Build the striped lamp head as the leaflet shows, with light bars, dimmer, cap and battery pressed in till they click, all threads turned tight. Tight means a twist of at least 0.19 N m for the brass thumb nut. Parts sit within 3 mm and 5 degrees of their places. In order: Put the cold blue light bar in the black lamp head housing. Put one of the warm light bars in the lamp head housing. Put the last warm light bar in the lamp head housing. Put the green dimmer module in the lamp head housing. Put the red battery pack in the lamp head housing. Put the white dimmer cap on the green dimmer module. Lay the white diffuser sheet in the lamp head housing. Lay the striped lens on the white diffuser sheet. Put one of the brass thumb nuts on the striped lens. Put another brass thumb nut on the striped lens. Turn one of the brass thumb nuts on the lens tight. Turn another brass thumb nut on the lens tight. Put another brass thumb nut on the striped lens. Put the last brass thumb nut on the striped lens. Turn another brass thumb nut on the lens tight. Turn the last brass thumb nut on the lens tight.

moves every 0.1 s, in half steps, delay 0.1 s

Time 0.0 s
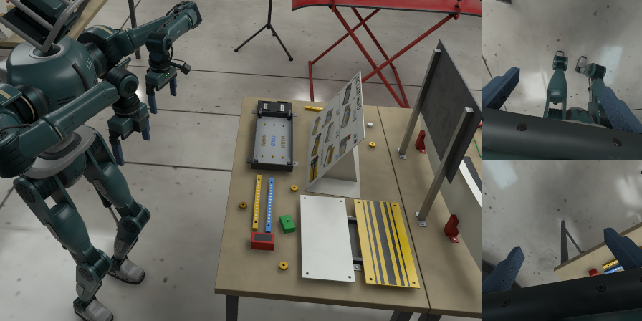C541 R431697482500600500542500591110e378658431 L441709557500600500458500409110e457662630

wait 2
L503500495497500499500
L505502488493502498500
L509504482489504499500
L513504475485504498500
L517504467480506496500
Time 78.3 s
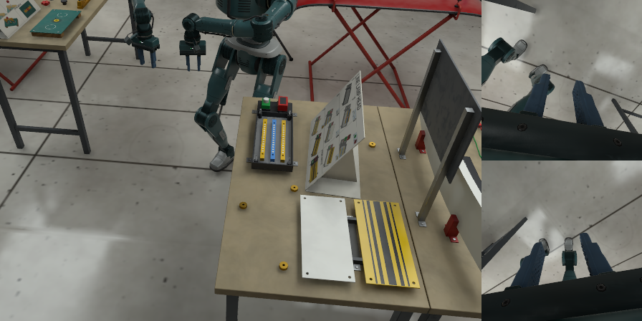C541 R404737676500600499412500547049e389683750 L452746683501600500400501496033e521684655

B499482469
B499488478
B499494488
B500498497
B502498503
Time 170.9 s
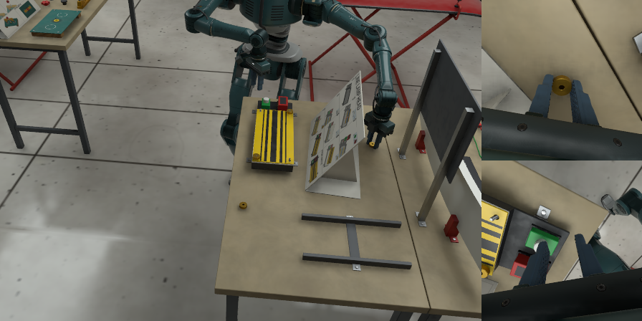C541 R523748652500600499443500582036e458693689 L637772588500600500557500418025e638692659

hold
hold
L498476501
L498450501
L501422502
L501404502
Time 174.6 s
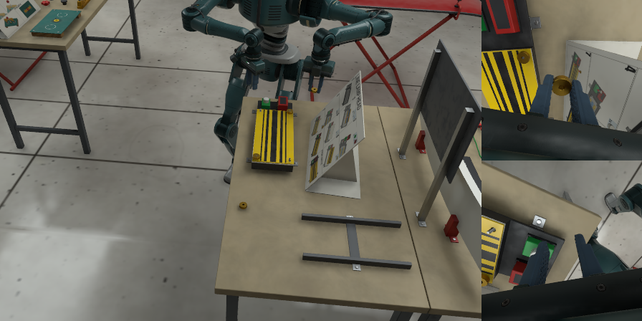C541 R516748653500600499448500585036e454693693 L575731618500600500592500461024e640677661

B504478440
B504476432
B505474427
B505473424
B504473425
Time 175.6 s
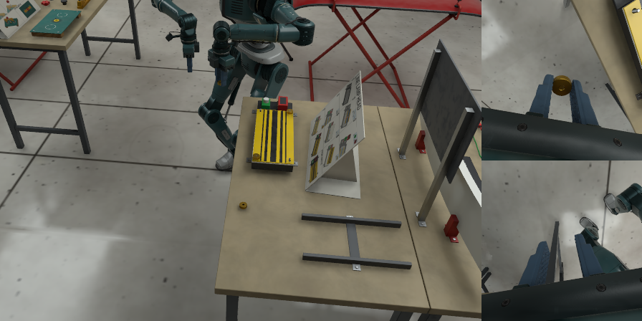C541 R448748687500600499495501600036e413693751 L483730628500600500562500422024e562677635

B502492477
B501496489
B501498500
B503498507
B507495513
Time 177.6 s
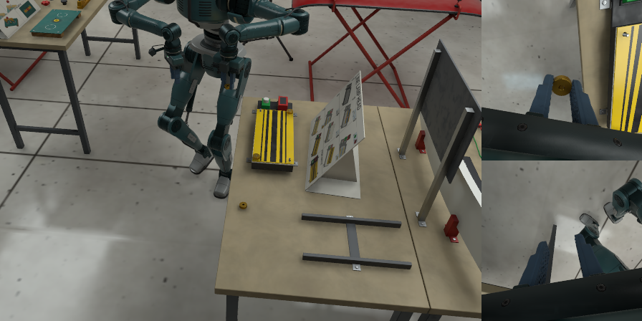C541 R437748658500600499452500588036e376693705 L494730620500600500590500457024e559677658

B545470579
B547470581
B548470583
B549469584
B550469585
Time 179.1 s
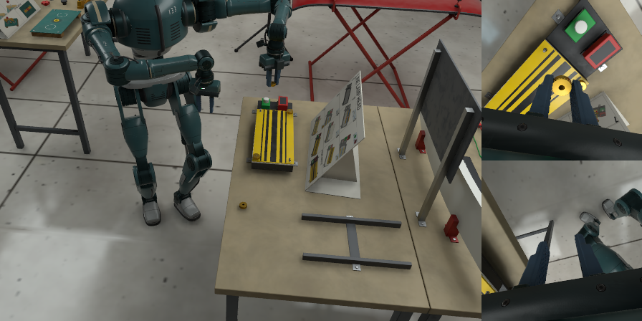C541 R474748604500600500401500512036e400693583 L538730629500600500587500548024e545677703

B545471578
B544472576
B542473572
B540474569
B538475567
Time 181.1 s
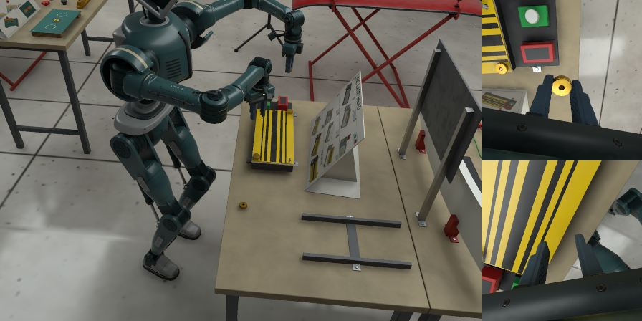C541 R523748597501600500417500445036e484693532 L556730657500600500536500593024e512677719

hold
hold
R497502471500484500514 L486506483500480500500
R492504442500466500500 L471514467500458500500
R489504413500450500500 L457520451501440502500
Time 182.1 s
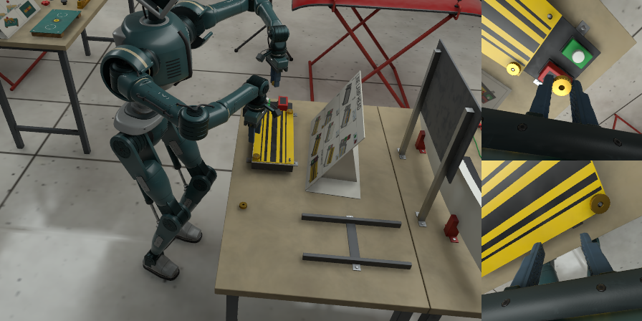C541 R519749565501600500468501405050e470692510 L539738639501600501457500590024e518677712

R486508381498430501500 L445526438499414503500
R486506383498430501500 L454526447501422502500
R486506383500430500500 L470526465501452502500
R486506383500430500500 L483526480498482501500
R486506383500430500500 L491516492
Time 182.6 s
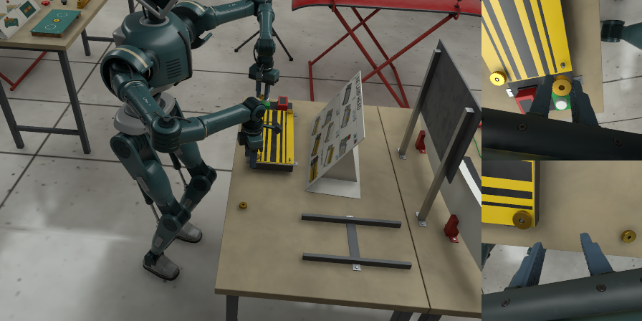C541 R515751533500600501532501405050e452691494 L527745626500600500413500549024e525678700

R487506385498430501500 L497506499
R487510391497430499500
R488518401499436498500
R491536432500458500500
R495552464498482501500e496510499
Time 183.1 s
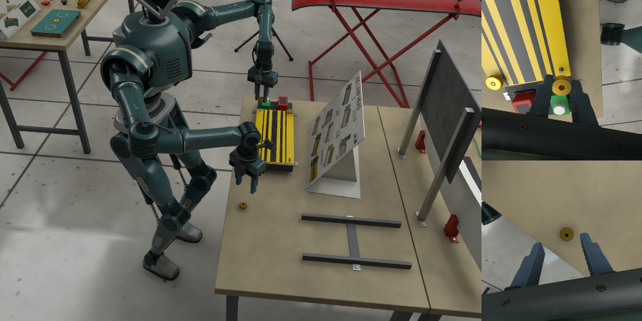C541 R511754504500600500580500440050e438691487 L527747625500600499412500548024e526679700

R500554487498494501500
R501544497
R501528502
hold
hold
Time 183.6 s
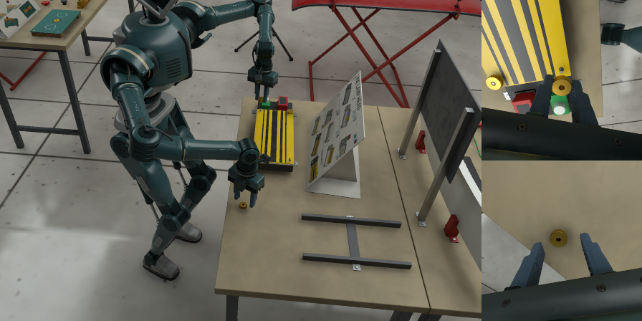C541 R511765502500600500583500444050e438694487 L527747625500600500412500548024e526679700

hold
hold
hold
R500498500
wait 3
R496512501
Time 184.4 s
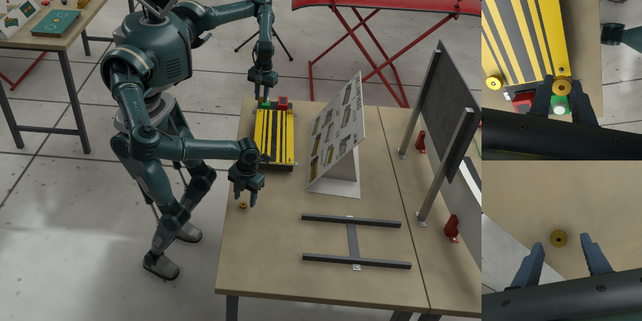C541 R511765502500600500583500444050e438694487 L527747625500600500412500548024e526679700

R493524504502500499500
R493528504
R496524501
R500514500
hold
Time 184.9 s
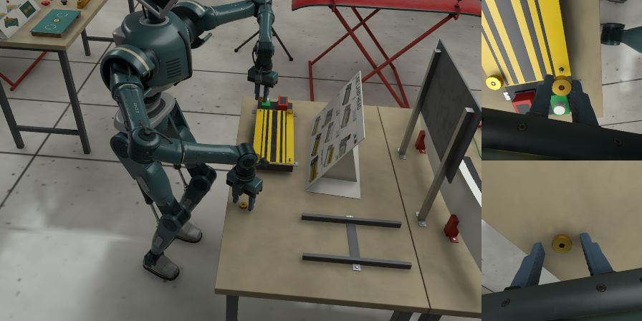C541 R510771502500600500583500444050e438696487 L527747625500600500412500548024e526679700

hold
R500500500500500500460
R500500500500500500460
R500500500500500500460
R500500500500500500464
hold
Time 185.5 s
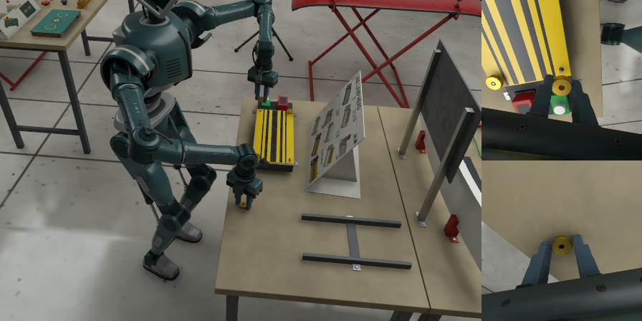C541 R510771502500600500583500444027e438696488 L527747625500600500412500548024e526679700

hold
hold
hold
R500480500
R500456500
R503430503
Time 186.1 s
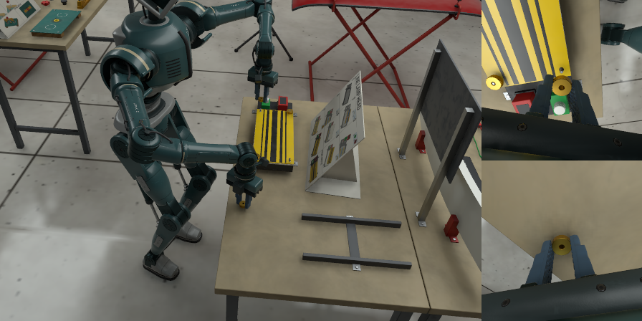C541 R510768502500600500583500444024e438696487 L527747625500600500412500548024e526679700

R507418508500496500500
R520426523500474500500
R535444539501448502500
R552464559501426502500
R563478568500414500500
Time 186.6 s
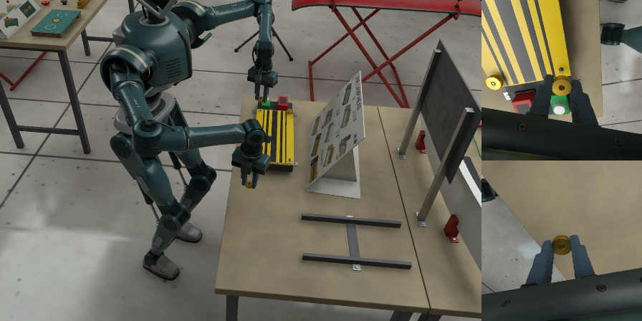C541 R515750509500600501595500468024e441690488 L527747625500600500412500548024e526679700

R565486574499410498500
R568486575499410498500
R568486575499408498500
R565488574500408500500
R565488574502408499500
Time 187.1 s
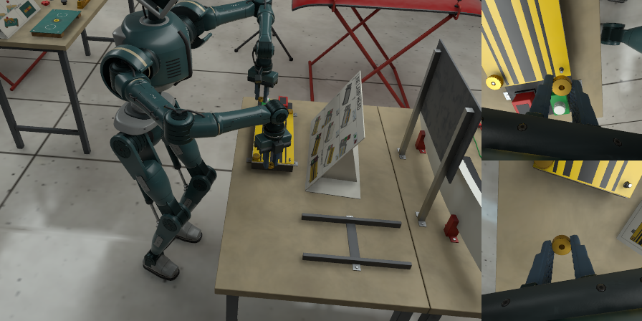C541 R533746528500600500587500549024e461688500 L527747625500600500412500548024e526679700

R565486574501410497500
R562488571501410497500
R555492562499416498500
R539504542499446498500
R522514523499476498500
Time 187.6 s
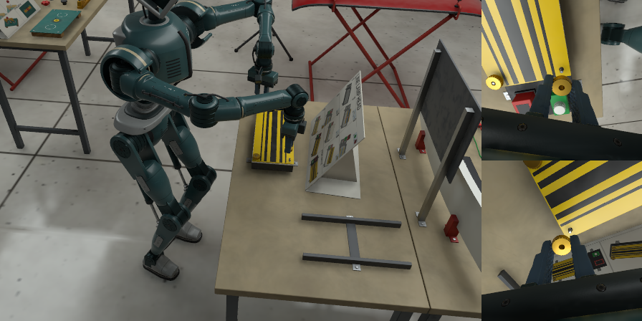C541 R550744546500600500526500597024e478687519 L527747625500600500412500548024e526679700

R509514508
R503506501500498500500
hold
hold
R498514501 L500514500
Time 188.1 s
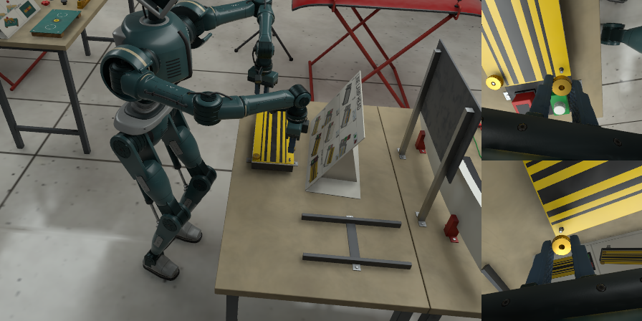C541 R551746548500600500520500598024e480688523 L527747625500600499412500548024e526679700

R497530499 L500530500
R497536499 L499536498502498499500
R499534498502500499500 L501534497
R499526498 L500528500
R499522498 L501520502
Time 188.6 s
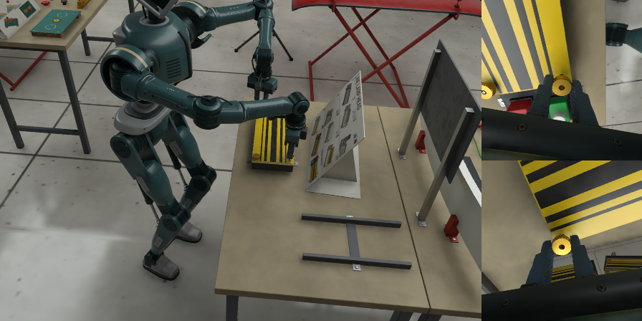C541 R551753548500600500520500598024e480692523 L527755625500600500412500548024e527682698

R500518500 L500516500
R500516500 L500516500
R500510500 L500510500
L500504500
hold
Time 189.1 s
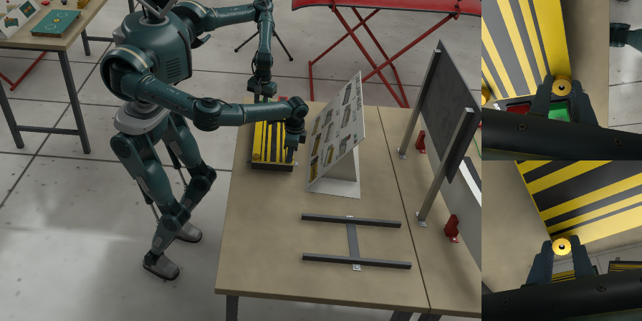C541 R551757548500600500520500598024e480694524 L527758625500600500412500548024e527684698

hold
R500500500 L500500500
hold
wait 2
R500502500501548502507 L500502500500548500507
R500504500501594502500 L500502500500596500500
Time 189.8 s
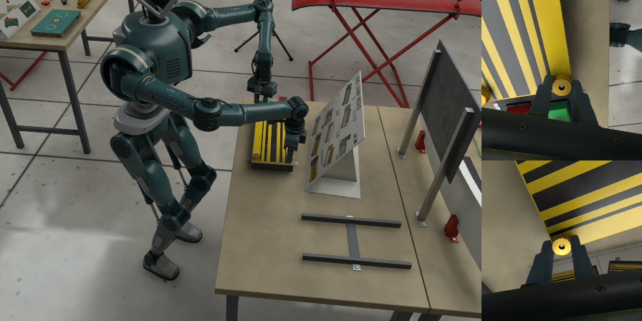C541 R551757548500600500523500597024e480694523 L527758625500600500414500551024e527684698

R500504500500610500500e502502499 L501502502500614500500e501494497
R500504500498612501500 L501502502500614500500
R500504500499612503500 L501502502500614500500
R500504500501612502500 L500502500500616500500e501494496
R500504500501612502500 L500502500499616498500
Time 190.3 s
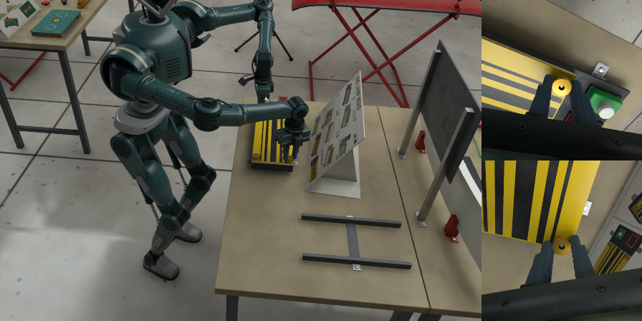C541 R551757548500600500595500530025e480694524 L527758625500600500501500600025e527683698

R500504500499612503500 L500502500499616498500
R500504500499612503500 L502502499499616498500e501492496
R500504500498612501500 L502502499500616500500
R500504500500612500500 L502502499500616500500
R500504500501612502500 L502502499499616498500
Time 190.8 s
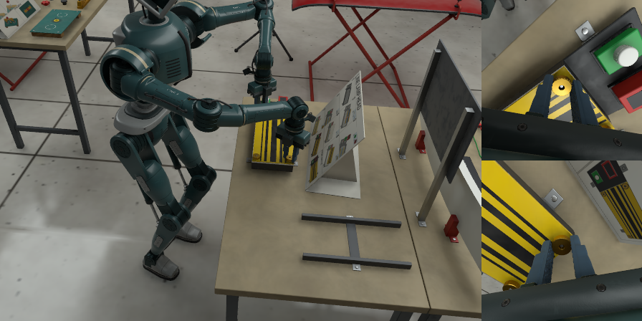C541 R551757548501600500574499433025e480695524 L527758625500600500589500546025e527681697

R500504500499612503500 L502502499499616498500e500496500
R500504500499612503500 L502502499499616498500
R500504500501612502500 L502502499499616498500e501492496
R500504500500612500500 L502502499499616498500
R500504500498612501500 L502502499499616498500
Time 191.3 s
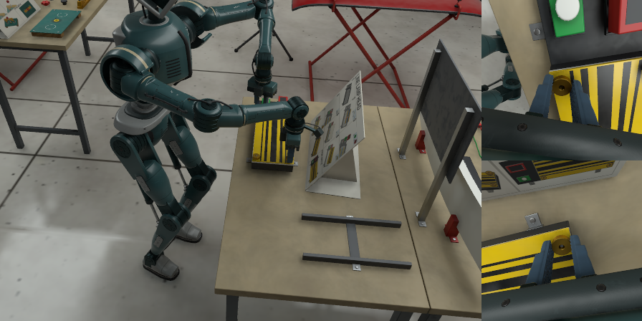C541 R551757548500600500480500402025e480695524 L527758625500600500583500444025e527680697

R500504500499612503500 L500502500499614498500e501492496
R500504500501612502500 L500502500499614498500
R500504500501612502500 L500502500499616498500
R500504500499612503500 L500502500500616500500
R500504500499612503500 L500502500500616500500e501492496
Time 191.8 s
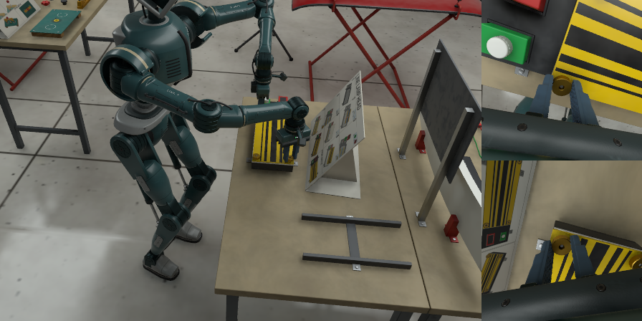C541 R551757548500600500405500468025e480696524 L527758625500600500491500400025e527678696

R500504500498612501500 L500502500499616498500
R500504500498612501500 L500502500499616498500
R500504500501612502500 L500502500500616500500
R500504500501604502500 L500502500502608499500e503496495
R500504500501566502500 L500502500502568499500
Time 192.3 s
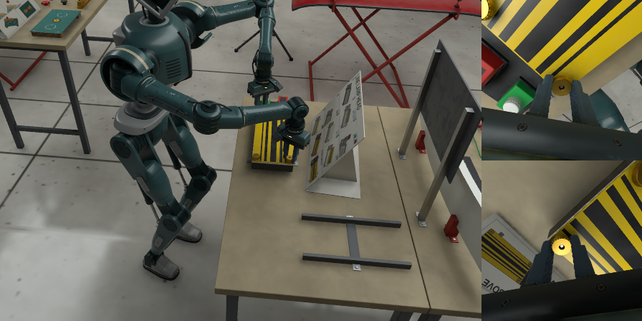C541 R551757548500600500424500565025e480697524 L527758625500600500408500460025e527678696

R500504500500516500510 L500502500500516500510
R500504500500456500507 L500502500500456500507
R500504500500406500500 L502502499500408500500
R502498499502384499500 L502500499500384500500e500500500
R500498500502382499500 L501500502500380500500
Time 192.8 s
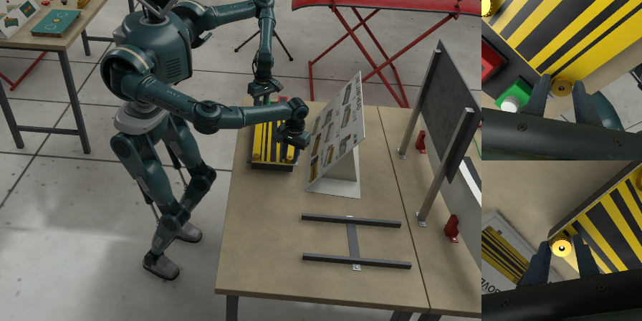C541 R551758548500600500410500543032e480697524 L527759625500600500421500439032e527678696

R500500500499382498500 L500498500500382500500
R500500500499382498500 L500500500501382502500
R500500500502382499500 L500500500501382502500e500502500
R500500500502382499500 L500500500500382500500
R500500500499382498500 L500500500500382500500
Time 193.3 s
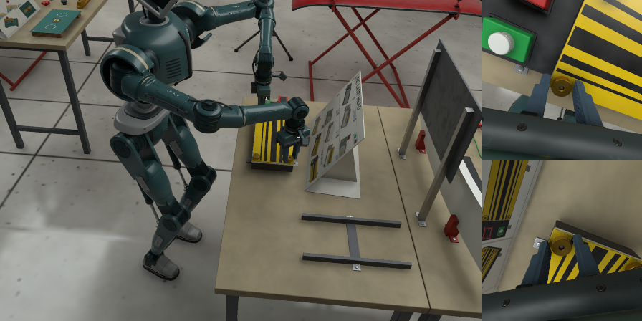C541 R551757548500600500420500439032e480696524 L527759625500600500519500402032e527679696

R500500500499380498500 L500500500500380500500e499504504
R500500500502380499500 L501500502500380500500
R502500499502382499500 L498500501500382500500
R502500499499382498500 L498500501498382501500e499500503
R501500502499382498500 L500500500498384501500
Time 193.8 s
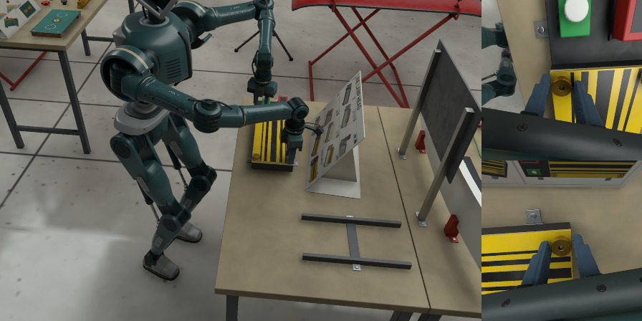C541 R551757548500600500518500402032e480696524 L527759625500600500596500473032e527680697

R500500500502382499500 L502500499500382500500
R500500500502382499500 L500502500501380502500
R500500500502382499500 L499500498500382500500e501502502
R498500501500382500500 L500500500500382500500
R498500501499382498500 L500500500500382500500
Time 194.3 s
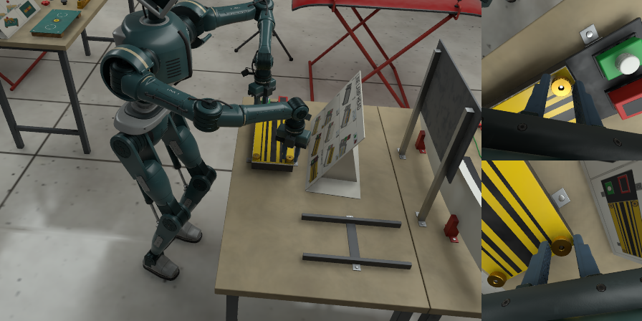C541 R551757548500600500596500472032e480695524 L527759625501600500568500573032e527681697

R500500500501382497500 L500500500501382502500
R500500500502382499500 L500500500501382502500e501500502
R500500500500380500500 L500500500500380500500
R500500500500382500500 L499500498500382500500
R500500500502382499500 L499500498500382500500
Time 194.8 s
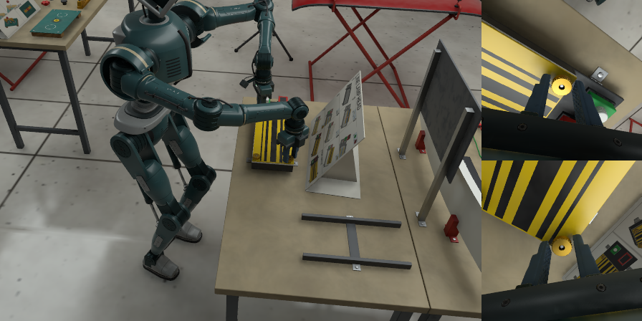C541 R551757548500600500569500573032e480694524 L527759625500600500465500594032e527683697

R500500500502382499500 L500500500500382500500e498500501
R500500500499390498500 L500500500500390500500
R500500500499430498500 L500500500501430502500
R500500500500474500500 L500502500501474502500
L500500500
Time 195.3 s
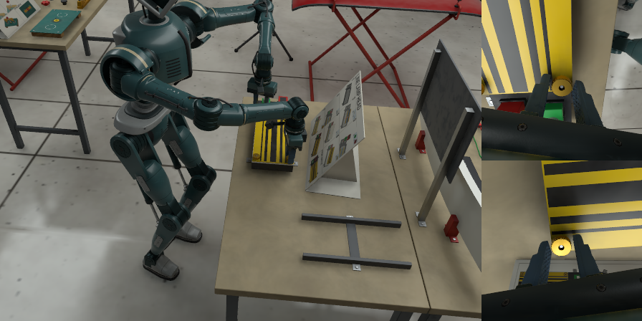C541 R551757548500600500490500599032e480694524 L527759625500600501406500535032e527684697

hold
hold
hold
R500500500500550500490 L500500500500550500490
R500500500500598500500 L500500500499598498500
R499500498498616501500e499502498 L500500500499616498500e500492500
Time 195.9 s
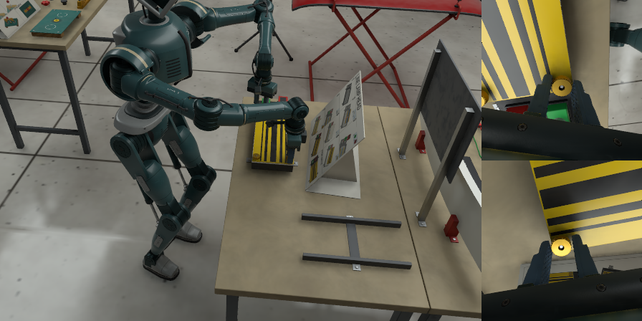C541 R551757548500600500514500599026e480694524 L527759625500600501418499557026e527684697

R500500500499618503500 L500500500500618500500
R500500500501620502500 L500500500500620500500
R500500500500620500500 L500500500500618500500e500492500
R500502500498618501500 L500500500499618498500
R500502500498618501500 L500500500499620498500
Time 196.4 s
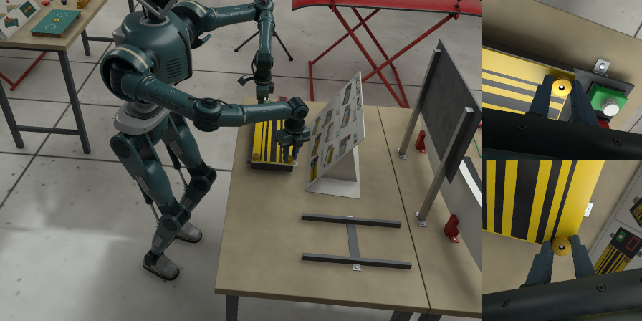C541 R551757548500600500594500533025e480694524 L527759625500600501512499599025e527683697

R500500500501620502500 L500500500500620500500e500494500
R500500500501618502500 L500500500500618500500
R500500500499618503500 L500500500500618500500e500492500
R500500500498618501500 L500500500500618500500
R500500500498620501500 L502500499499618498500e501492496
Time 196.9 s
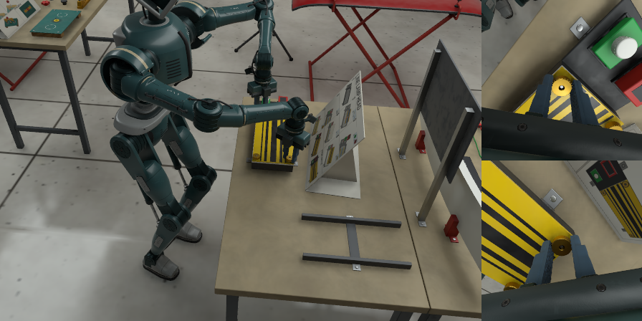C541 R551757548500600500572500431025e480695524 L527759625500600500594500534025e527681697

R500502500500620500500 L502500499499618498500
R500500500500618500500 L502500499499620498500
R500500500499618503500 L502500499500620500500e501494496
R500500500499618503500 L502500499500618500500
R500500500500618500500 L502500499499618498500
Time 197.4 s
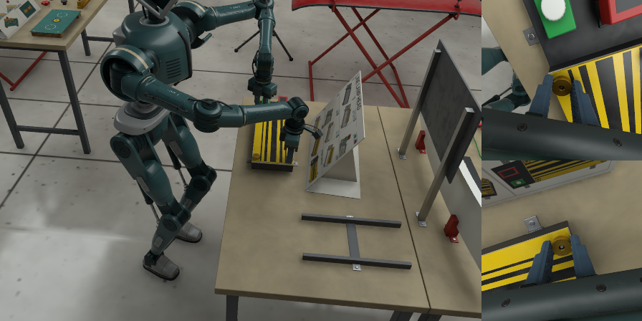C541 R551757548500600500471500404025e480695524 L527759625499600500573500431025e527680697

R500502500500618500500 L502500499499618498500e501494496
R500502500499618503500 L502500499499618498500
R500502500499620503500 L502500499499618498500
R499500498499620503500 L502500499499618498500e501494496
R499500498499618503500 L500500500500618500500
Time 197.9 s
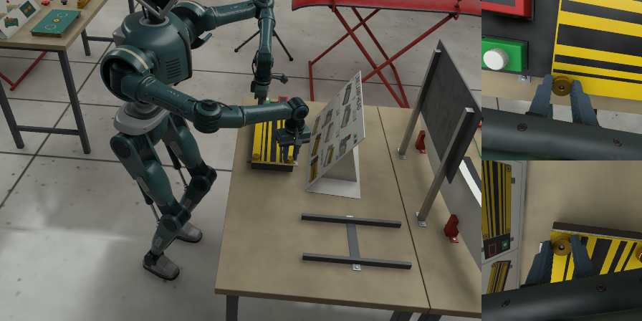C541 R551757548500600500402500483025e480696524 L527759625500600500473500404025e527679696

R499500498499618503500 L500500500500620500500
R500500500498620501500 L500500500500620500500e501494496
R500500500498612501500 L500500500500610500500
R499500498501570502500 L500500500499568498500
R499500498500518500510 L500500500500518500510
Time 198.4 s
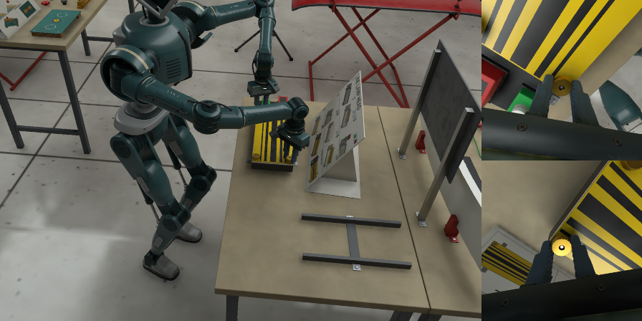C541 R551757548500600500435500576025e480697524 L527759625500600500403500474025e527677695

R500500500500456500507 L502500499500456500507
R500500500500406500500 L502500499500408500500
R501500502502384499500 L500500500500386500500e500502500
R500500500502382499500 L498500501500382500500
R500500500502382499500 L500500500500380500500
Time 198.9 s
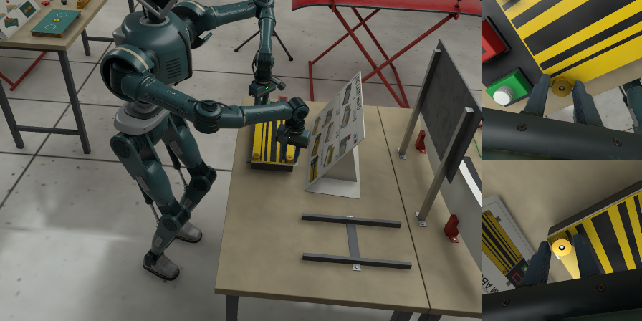C541 R551758548500600500403500523032e480696524 L527759625500600500437500423032e527678696

R500500500501382497500 L501502502499380503500e498504507
R501500502499382498500 L501500502499382503500
R500500500499380498500 L500500500500382500500
R500502500502382499500 L500500500500382500500
R502500499502382499500 L500500500500382500500e500500500
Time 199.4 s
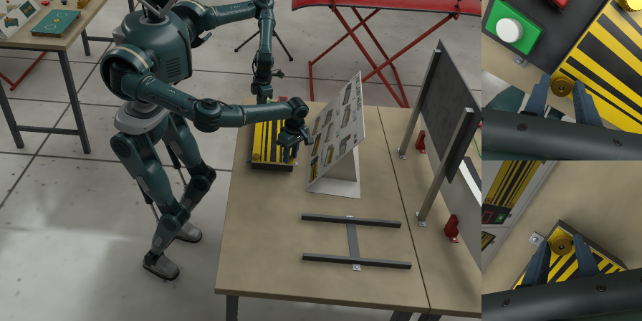C541 R551758548500600500436500423032e480695524 L527759625500600500540500409032e527679696

R500500500499382498500 L498500501500382500500
R501500502499382498500 L498500501500382500500
R500500500502382499500 L500500500501382502500
R500498500502380499500 L500500500499382503500e499500498
R500500500500382500500 L500500500500382500500
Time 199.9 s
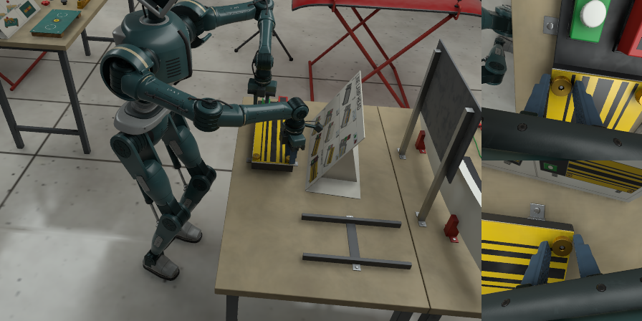C541 R551758548500600500539500408032e480695524 L527759625500600500600500495032e527681697

R500500500499382498500 L500500500500382500500
R500500500502382499500 L500500500500382500500
R499500498502382499500 L500500500500382500500
R500500500502382499500 L499500498500382500500e501500502
R500500500501382497500 L498502501501382502500
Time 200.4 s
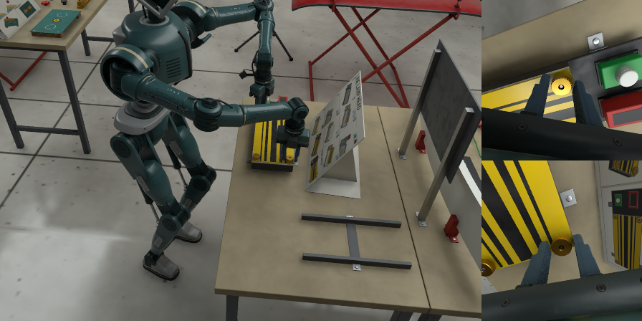C541 R551758548500600500600500493032e480694524 L527759625500600500550500586032e527682697

R501500502501382497500 L500500500501380502500
R500500500500382500500 L500500500500382500500
R500500500500382500500 L500500500500382500500e500500500
R500500500500382500500 L500500500500382500500
R500500500501380497500 L501500497500380500500
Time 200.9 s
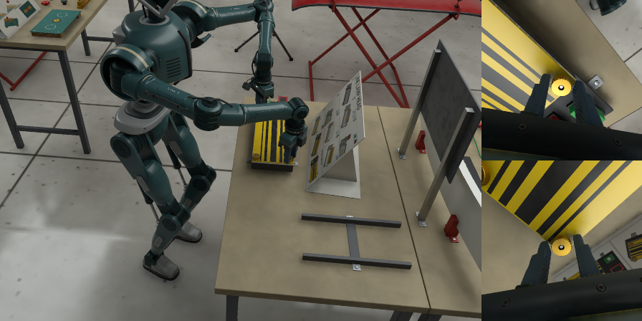C541 R551757548500600500552500586032e480694524 L527759625500600500445500584032e527683697

R500500500501390497500 L500500500501390502500
R499500498500432500500 L500500500500430500500
R498500501500474500500 L500500500500474500500
hold
hold
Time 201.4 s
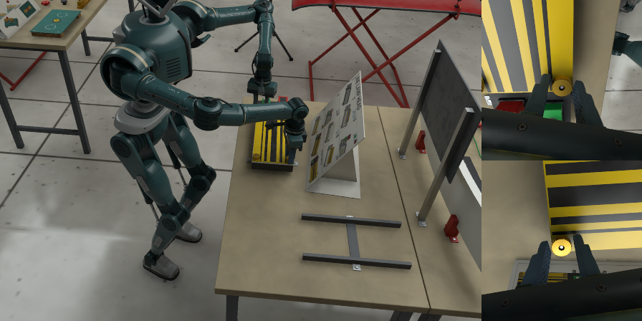C541 R551758548500600501489499599032e480693524 L527759625500600500406500534032e527685698

R502500499499550503489 L500500500500550500489e502492499
R500500500499598503500 L500500500500598500500
R500500500498616501500 L500500500500618500500
R500500500500618500500e501500497 L500500500499618498500e500492500
R500500500500618500500 L500500500499618498500
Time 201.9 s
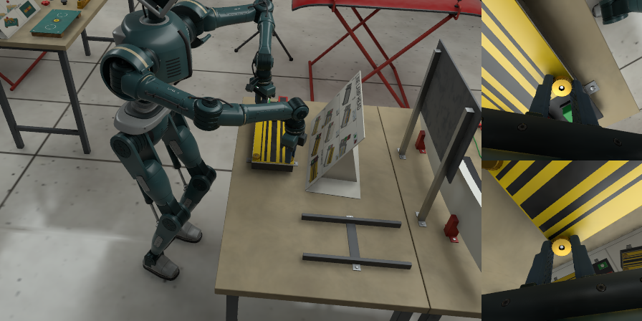C541 R551758548500600500554500584025e480694524 L527759625500600500449499586025e527684697

R500500500498618501500e500510500 L500500500500618500500
R500500500499620503500 L500500500500620500500
R500500500501620502500 L500500500500620500500e500492500
R500500500501618502500 L500500500499618498500
R500500500499620503500 L500500500499618498500e500490500
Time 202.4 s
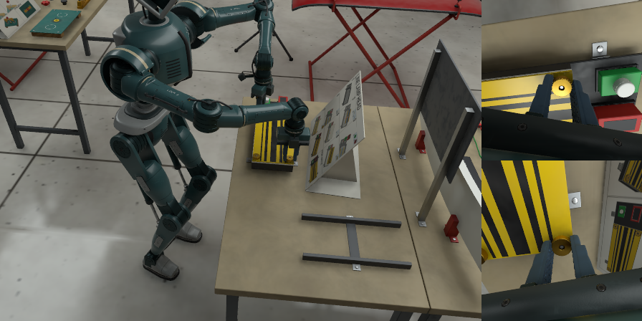C541 R551758548501600500599499490025e480695524 L527759625500600500553500585025e527682697

R500500500499620503500 L500500500500618500500
R500500500498618501500 L500500500500620500500
R500500500498618501500 L502500499500620500500e500496500
R500500500499618503500 L502500499500618500500
R500500500500618500500 L502500499499618498500e501492496
